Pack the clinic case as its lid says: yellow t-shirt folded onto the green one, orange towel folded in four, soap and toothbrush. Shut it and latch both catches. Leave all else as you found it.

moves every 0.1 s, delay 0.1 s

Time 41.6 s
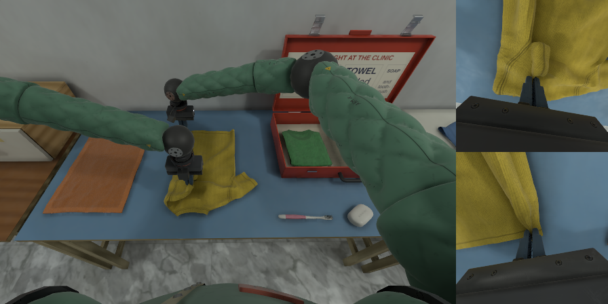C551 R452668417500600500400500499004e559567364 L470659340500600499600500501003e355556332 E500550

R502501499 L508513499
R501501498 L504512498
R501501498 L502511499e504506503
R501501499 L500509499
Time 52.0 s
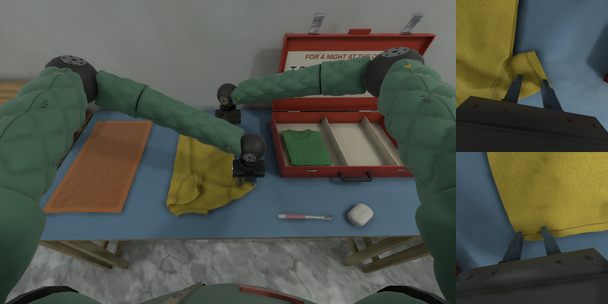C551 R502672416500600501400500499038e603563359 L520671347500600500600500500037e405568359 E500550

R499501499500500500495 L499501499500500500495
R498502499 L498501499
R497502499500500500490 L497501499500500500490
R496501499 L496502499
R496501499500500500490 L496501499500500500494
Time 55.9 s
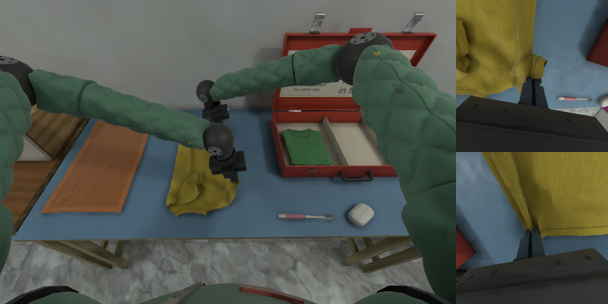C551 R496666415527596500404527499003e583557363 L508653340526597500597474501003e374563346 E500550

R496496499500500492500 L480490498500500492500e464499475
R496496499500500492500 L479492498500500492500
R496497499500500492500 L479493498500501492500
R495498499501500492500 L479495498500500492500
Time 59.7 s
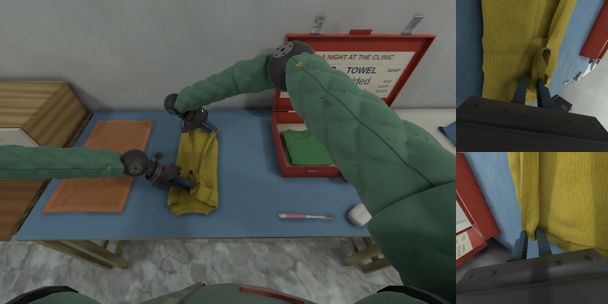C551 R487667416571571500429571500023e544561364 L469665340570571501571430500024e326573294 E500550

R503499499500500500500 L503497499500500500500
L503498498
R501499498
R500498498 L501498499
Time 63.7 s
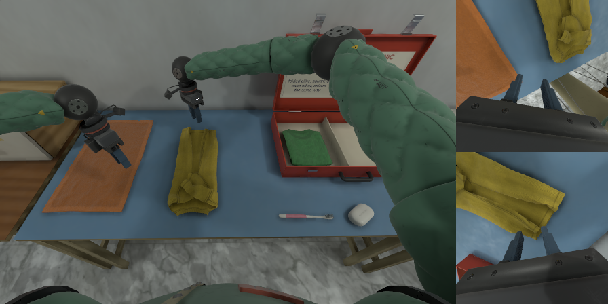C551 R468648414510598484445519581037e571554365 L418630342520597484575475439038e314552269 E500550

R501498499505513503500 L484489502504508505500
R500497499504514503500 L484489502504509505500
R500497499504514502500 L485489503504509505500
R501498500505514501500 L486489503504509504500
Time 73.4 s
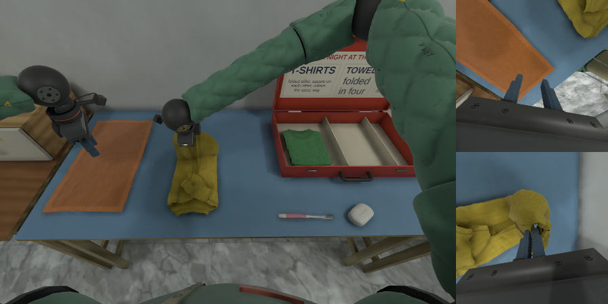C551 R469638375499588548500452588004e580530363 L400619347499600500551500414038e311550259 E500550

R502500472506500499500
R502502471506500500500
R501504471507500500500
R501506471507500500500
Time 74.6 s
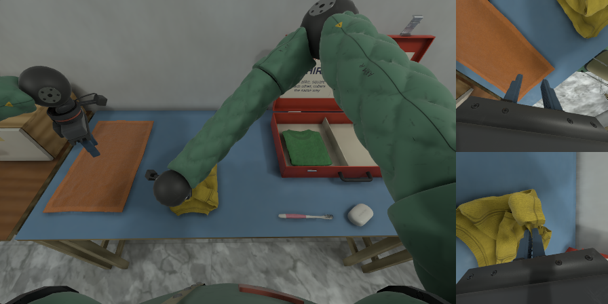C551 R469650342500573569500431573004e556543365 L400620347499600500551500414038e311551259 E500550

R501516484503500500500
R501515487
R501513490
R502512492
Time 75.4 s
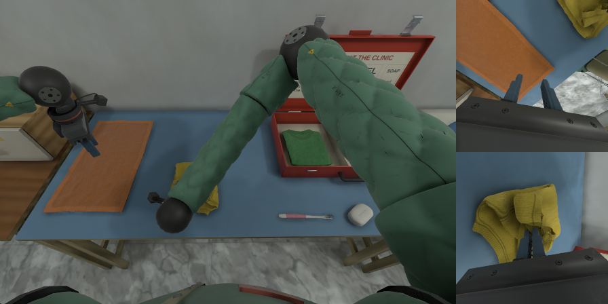C551 R470661335500571571500429571004e549554365 L400620347499600500551500414038e311551259 E500550

R501504498
R501502498
hold
hold
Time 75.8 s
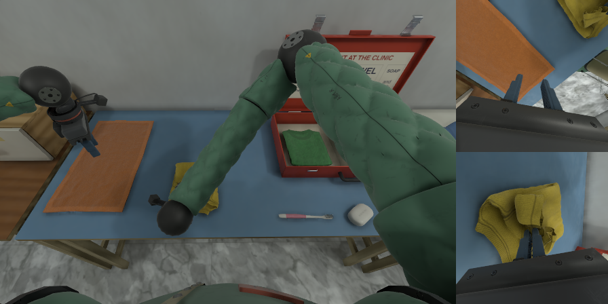C551 R470663334500571571500429571004e548556365 L400620347499600500551500414038e311551259 E500550

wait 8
R500500499
R500501498
R501502497
R501501497500500500510
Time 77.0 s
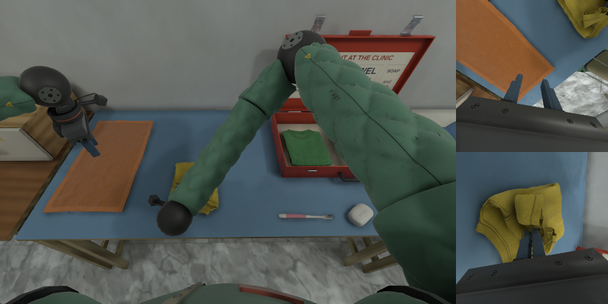C551 R469664334500571571500429571004e548556365 L400620347499600500551500414038e311551259 E500550

R501499500
R501496502500500500516e499494500
R501495502e499493500
R501496501500500500506e500496500
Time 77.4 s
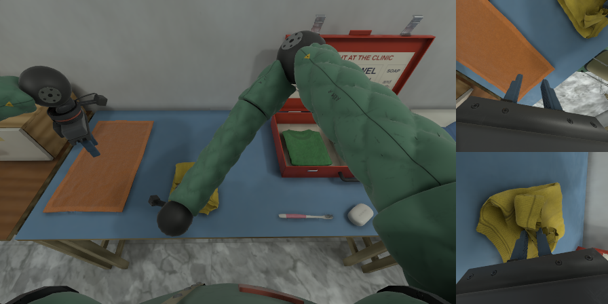C551 R469663335500571571500429571020e548554365 L400619347499600500551500414038e311550259 E500550

R501496502e502498500
R501497502e503501500
Re501500500
hold
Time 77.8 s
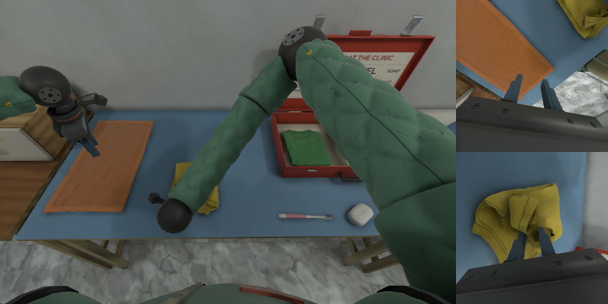C551 R470663336500571570500430571026e549554365 L400620347499600500551500414038e311550259 E500550

R500498497
R501498494
R501497491
R501497489
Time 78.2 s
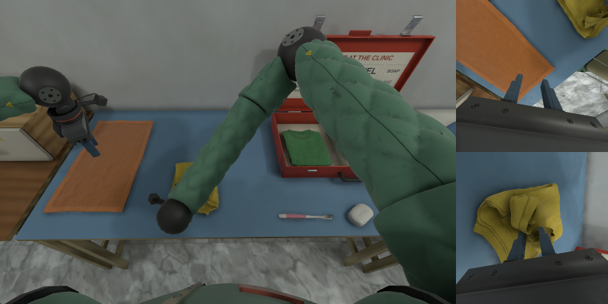C551 R470662334500571570500430571026e548555365 L400620347499600500551500414038e311551259 E500550

R501496487
R501495486
R501493485
R501492486
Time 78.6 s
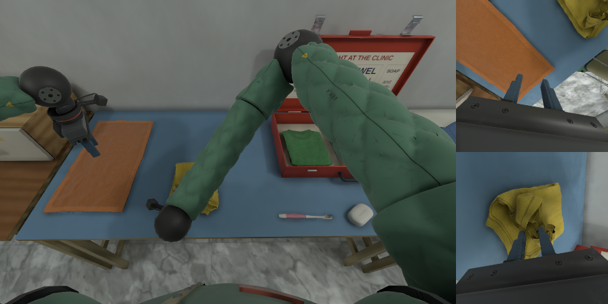C551 R469661330500571570500430571026e546556365 L400620347499600500551500414038e311551259 E500550

R501490490
R501489494500500500503
R502485498497500500500
R503482502494500500508
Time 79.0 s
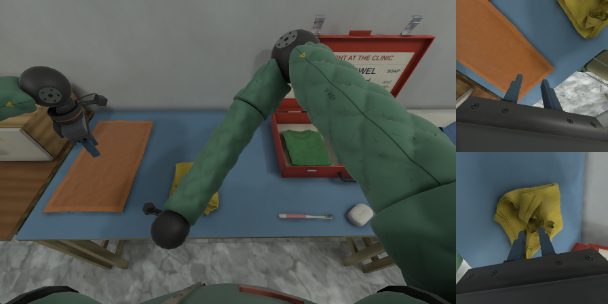C551 R470657325500571570500430571026e546554365 L400620347499600500551500414038e311551259 E500550

R504478505490500500500
R504477506487500501505
R505477508485500501500
R505479509484500500503e541480500
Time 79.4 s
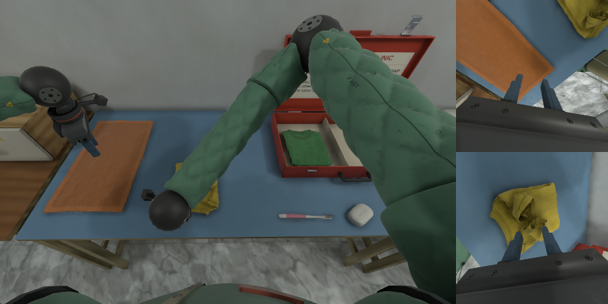C551 R471648328500582557500443582039e562546366 L400620347499600500551500414038e311551259 E500550

R503484510485500500500e536487499
R501489511486499500500e531495498
R501494514487500500500e528500498
R501498517489500500500e523503498
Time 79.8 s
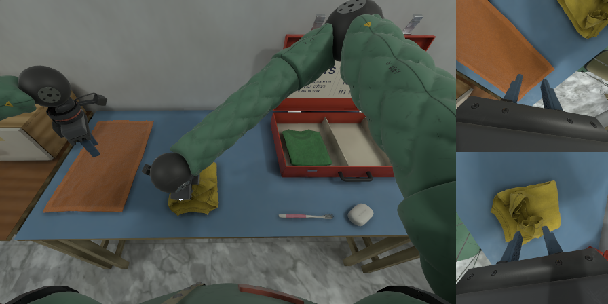C551 R472642333500593537499463593042e576541365 L400619347499600500551500414038e311551259 E500550

R501499519490500501500e521504498
R501499522490500501500
R501500525490500500500
R501500527490500500500
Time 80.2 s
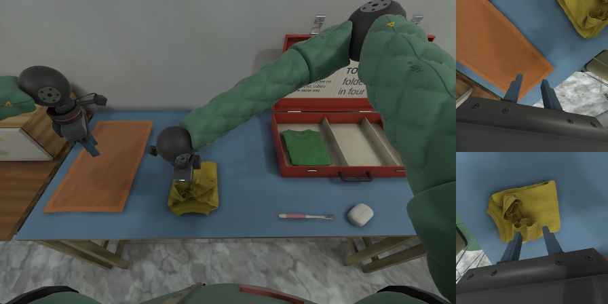C551 R471642341499597524500476597042e583542364 L400620347499600500551500414038e311551259 E500550

R501499529491500500500
R501499532492500500500
R501498529493500500500
R501498526494500500500e501504500
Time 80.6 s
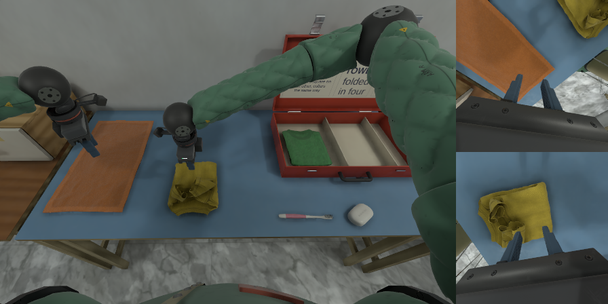C551 R471642356500600508499492600042e590545363 L400620347499600500551500414038e311551259 E500550

R501499523496500500500
R501499518497500500500
R501499513497500500500
R501498509
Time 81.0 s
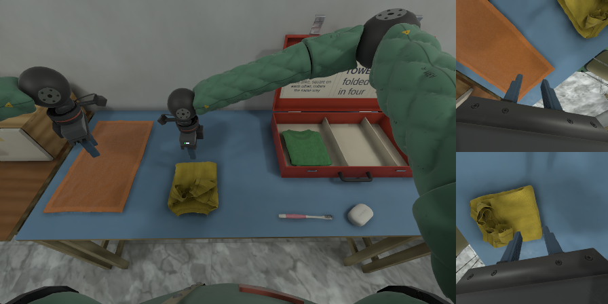C551 R471642365500600501499499600042e591546363 L400620347499600500551500414038e311551258 E500550

hold
hold
R501499499
hold
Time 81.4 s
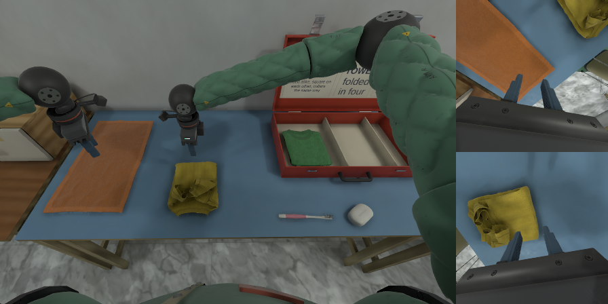C551 R471642367500600501499499600042e591547363 L400620346499600500551500414038e311551258 E500550

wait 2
R501498499499502500500 L502499499500499500500
R502498499499503500500 L502499499500497500500
R503499500499505500500 L503500500499496500500
R503499499499508500500 L504500501499494500500
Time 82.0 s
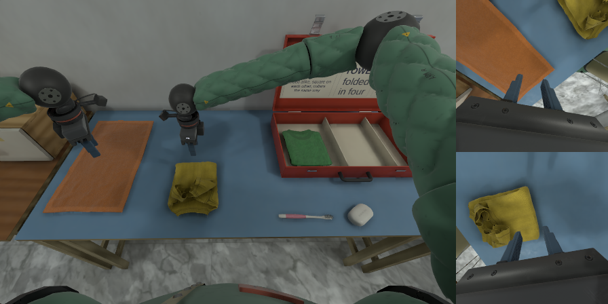C551 R472642367500600499503501600042e592547363 L400620347500600500553500415038e311551259 E500550

R504499499499511500500 L505501502498492500500
R505498499498513499500 L506502502498490500500
R506498499498514499500 L507502502498489501500
R506499499498516499500 L507503502498487501503
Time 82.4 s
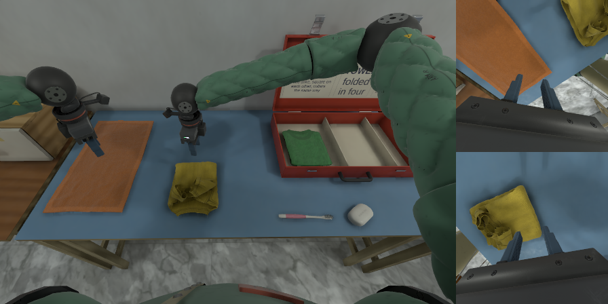C551 R473642367501600497520503598042e593548363 L402621348500600497564498423038e312550264 E500550

R506499499498518500500 L508503503498486500500
R506499499497518500500 L508503504498486500500
R506499499497518499500e500503500 L509504503498486500500
R506499500498518499503 L510504503498485500500
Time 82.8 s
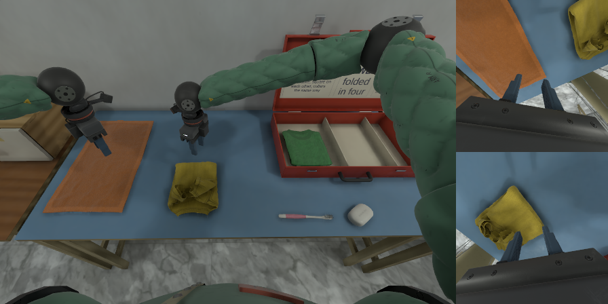C551 R475643367500600492545507589042e596549362 L405623350500600493578495438041e313551269 E500550

R506499500498518500500 L509504503498485500500
R506499499498518500500 L509504503499486500500
R506499499498519500500e500506499 L510504503499485500503e506498516
R505499499499518500500 L510504503498485500500
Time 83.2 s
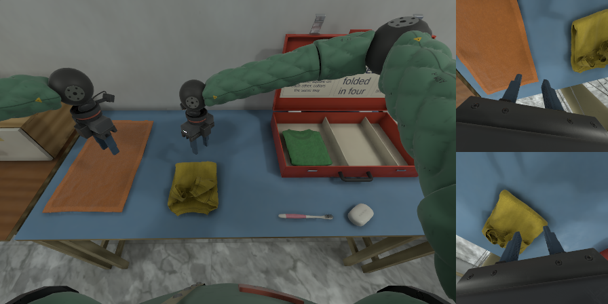C551 R478642367499599489568509573045e599549361 L409626351502600491590494457041e315550274 E500550

R506499499499518500500 L510504504498485500500
R506499499498518499500 L510504503498486500500
R505500499498518499500 L511504503499486500500
R504500499498518500500 L511505503499485500500
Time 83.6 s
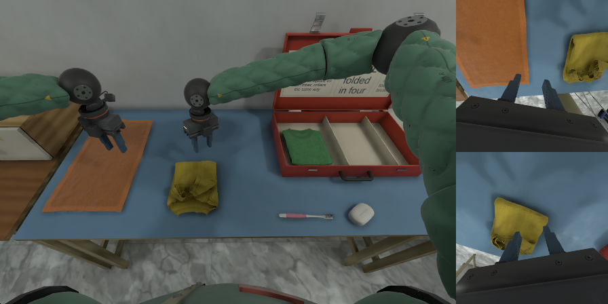C551 R480642367496599488586509551045e602549360 L412627353505599488597493479044e316550278 E500550

R504500499499518500500 L511505503498485500500
R505500500499518500500 L511505503498486500500
R505500500498518500500 L512505504499485500500
R505500499498517500500 L512505504499485500500
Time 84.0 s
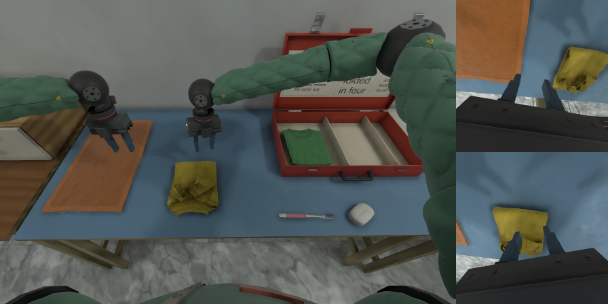C551 R481642368493599487596510525045e605550359 L417630355508599487600493501044e318551283 E500550

R504500499499518500500 L512505503499485500500
R503500499499518500500 L511505503499485500500
R503500499498517500500e503503500 L511505503499486500500
R504500499498518500500 L512505504498485499500
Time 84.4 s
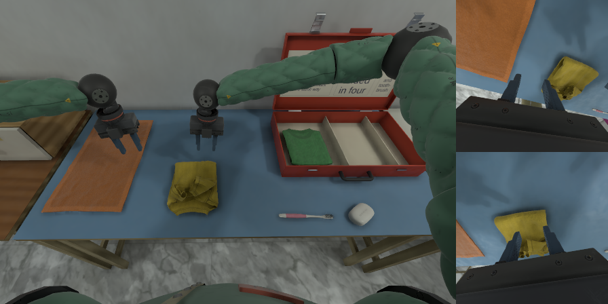C551 R482643368489599487599510498045e608551358 L421633357510599487597493524044e320552287 E500550

R504500499499518500500 L513505503498485499500
R503501498499517500500 L513506503499486500500
R503500499498517500500 L513505504499486500500
R503500500498518500500 L513505504498485500500
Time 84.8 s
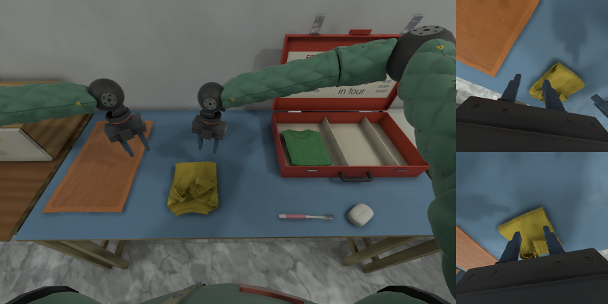C551 R483645368486598488595510471045e611552357 L427637359514598488589493545044e322554291 E500550

R503501500498518500500 L515506504498484500500
R503501499497518499500 L516506504498484501500e510501519
R503502499496518498500e497504501 L518506504497485501500
R502502499496517498500 L518504505496485501500
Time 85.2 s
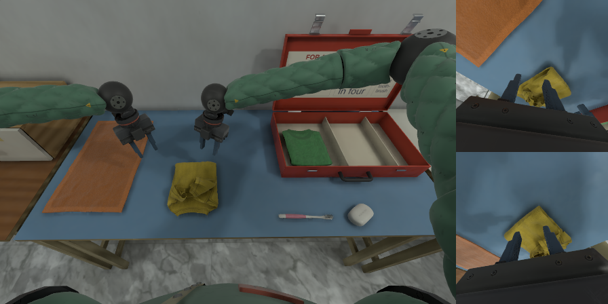C551 R484645368484598488585508449045e613553357 L432640361516598488577495563044e324554296 E500550

R502502500496517498500 L518505505496485502500
R503504499495517498500 L518507505496485502500
R503503499495517499500 L518506505496485501500
R502504498495517499500 L518506504496485501500
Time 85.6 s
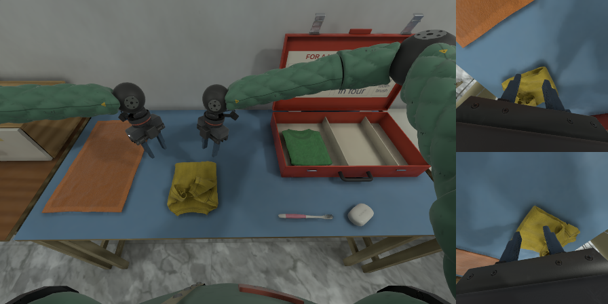C551 R485647368483597485567500426045e613554356 L440643364517597485559502581044e330556305 E500550

R502504498495516499500 L517506503495486501500
R502505499495516499500e499507500 L516507503495486501500
R502505499495515499500 L515508503496487501500e511508515
R501505499495514499500 L513508502496487501500
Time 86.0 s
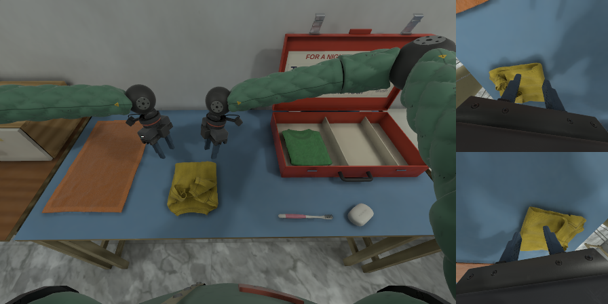C551 R485650368481597482549494413045e614557356 L447647366519597482542508590044e334558310 E500550

R501506499495514499500 L511509502496487501500
R501504500496514499500e499506500 L511507502496488500500
R501507499496513499500e496507501 L509510500496489500500
R500507499497512499500 L506510499497490501500
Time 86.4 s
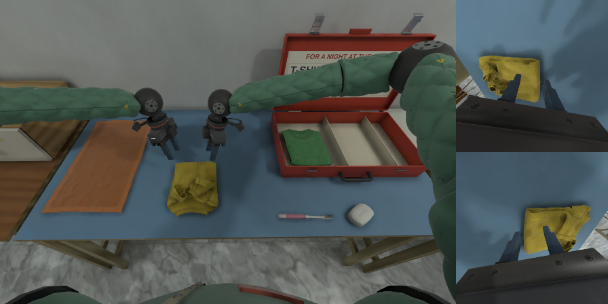C551 R485653368478595479526485405045e614559355 L452652367522595480522516596044e338561315 E500550

R499508498497511499500 L505510499497491501500
R498506499497509499500 L504508500498493501500
R498506499498506499500 L503507499498495501500
R499505499499505499500 L502506499499496501500
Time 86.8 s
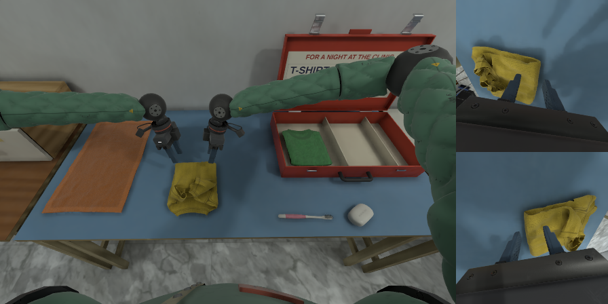C551 R485657368477595478511480403045e614561355 L454656367523595479509520598044e339563316 E500550

R499503499499504500500 L502504499499497500500
R500501499499503500500 L501502499499498500500
hold
hold
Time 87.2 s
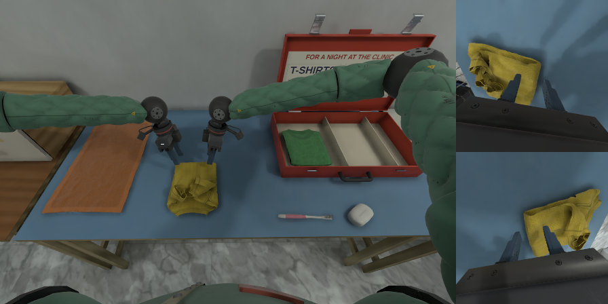C551 R484659368476595478506479402045e613562355 L454659367524594478505522597044e339564317 E500550

hold
R500500498 L502499499
R500501498 L502500498
R500502498 L503502498
R500502497 L503502497
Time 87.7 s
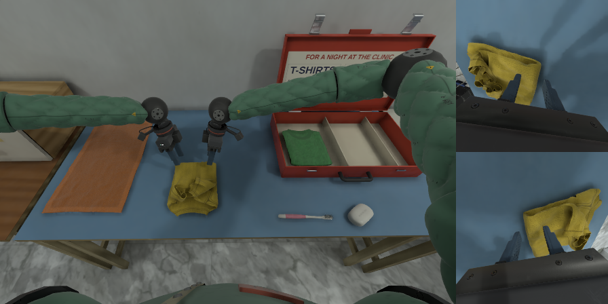C551 R484659367476595478506479402045e613563356 L455659367524594478505522597044e340565317 E500550

R499503496 L503503497501499501500
R499504497 L503503497
R500504497 L503504497
R500504497 L503504497
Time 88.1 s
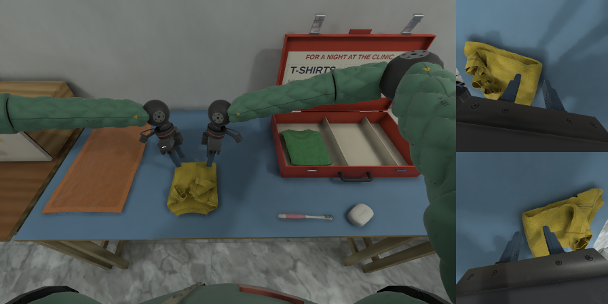C551 R483662366476595478506479402045e612564356 L455661366524595479504521598044e340565317 E500550

R500504498 L502504497
R501504498 L501504498
R501503498 L501504498
R501504499 L501504498
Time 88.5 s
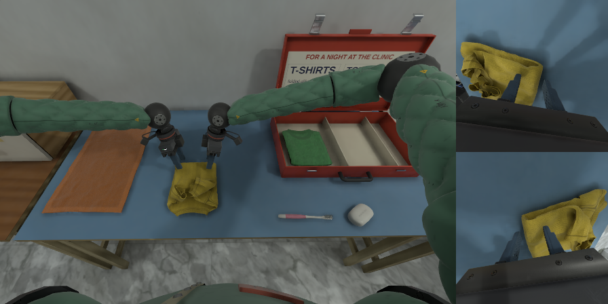C551 R483664366476595478506479402045e612565356 L456664366523595479504521598044e341566318 E500550

R501504499 L501504499
R501504499 L501504499
R501504499 L501504499
R501505498 L501504499
